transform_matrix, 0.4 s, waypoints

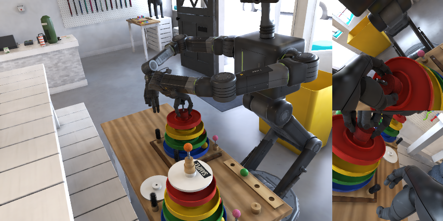R 480 -273 203, 0 0 -100, 40 92 0, 49, tips 15 15 124, 23 79 125, 6 79 125, -10 41 66, -21 39 60. L 400 -112 222, -1 -1 -100, 100 5 -1, 38, tips 16 -20 124, 24 -72 125, 6 -73 126, -10 -43 56, -22 -41 51. Base. Camera 890 880 845, -33 -81 -48, -90 42 -10
right matrix: -0.916 0.400 0.002 0.480 0.400 0.916 0.001 -0.273 -0.002 0.002 -1.000 0.203; gripper: 0.049; thumb: 0.015 0.015 0.124; index: 0.023 0.079 0.125; middle: 0.006 0.079 0.125; ring: -0.010 0.041 0.066; little: -0.021 0.039 0.060
left matrix: -0.051 0.999 -0.010 0.400 0.999 0.051 -0.006 -0.112 -0.006 -0.010 -1.000 0.222; gripper: 0.038; thumb: 0.016 -0.020 0.124; index: 0.024 -0.072 0.125; middle: 0.006 -0.073 0.126; ring: -0.010 -0.043 0.056; little: -0.022 -0.041 0.051
base: 0.000 0.000 0.000

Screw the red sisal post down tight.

right matrix: -0.916 0.401 0.002 0.480 0.401 0.916 0.001 -0.274 -0.001 0.002 -1.000 0.203; index: 0.023 0.078 0.125; middle: 0.006 0.080 0.125; ring: -0.010 0.040 0.066
left matrix: -0.466 0.885 0.001 0.400 0.885 0.466 -0.004 -0.113 -0.004 -0.001 -1.000 0.221; gripper: 0.045; thumb: 0.016 -0.015 0.124; index: 0.024 -0.077 0.125; middle: 0.006 -0.078 0.126; ring: -0.010 -0.044 0.055; little: -0.021 -0.041 0.051
